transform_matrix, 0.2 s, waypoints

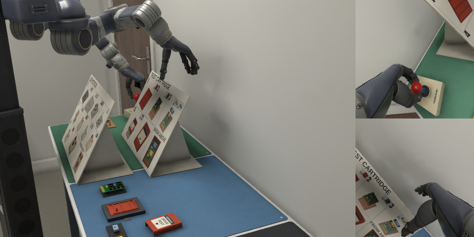R 393 -331 322, 0 0 -100, 100 0 0, 96, tips 15 -12 123, 21 106 124, 4 106 125, -13 107 122, -28 104 102. L 519 162 108, 1 -1 -100, -70 71 -1, 26, tips 15 -25 124, 24 -66 125, 6 -67 125, -10 -42 56, -22 -42 51. Base. Camera -440 -1483 666, 55 76 -34, 80 -59 -4
right matrix: 0.000 1.000 -0.003 0.393 1.000 0.000 -0.001 -0.331 -0.001 -0.003 -1.000 0.322; gripper: 0.096; thumb: 0.015 -0.012 0.123; index: 0.021 0.106 0.124; middle: 0.004 0.106 0.125; ring: -0.013 0.107 0.122; little: -0.028 0.104 0.102
left matrix: -0.714 -0.700 0.010 0.519 -0.700 0.714 -0.007 0.162 -0.002 -0.012 -1.000 0.108; gripper: 0.026; thumb: 0.015 -0.025 0.124; index: 0.024 -0.066 0.125; middle: 0.006 -0.067 0.125; ring: -0.010 -0.042 0.056; little: -0.022 -0.042 0.051
base: 0.000 0.000 0.000

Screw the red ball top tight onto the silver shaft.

right matrix: 0.000 1.000 -0.002 0.392 1.000 0.000 -0.002 -0.331 -0.002 -0.002 -1.000 0.322
left matrix: -0.853 -0.522 -0.002 0.518 -0.522 0.853 -0.008 0.163 0.006 -0.006 -1.000 0.107; gripper: 0.011; thumb: 0.016 -0.045 0.119; index: 0.023 -0.056 0.122; middle: 0.005 -0.057 0.122; ring: -0.010 -0.042 0.057; little: -0.021 -0.041 0.052
